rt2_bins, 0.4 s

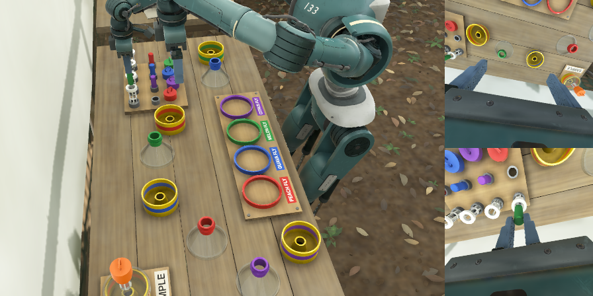R 634 -148 175, 1 0 -100, 0 100 0, 18. L 494 170 391, 0 0 -100, 0 100 0, 110. Base. Camera 541 1125 1053, -12 -69 -71, -99 17 0

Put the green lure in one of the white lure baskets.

0 129 128 104 128 128 128 217 128 128 128 128 128 128 0 128 128 128
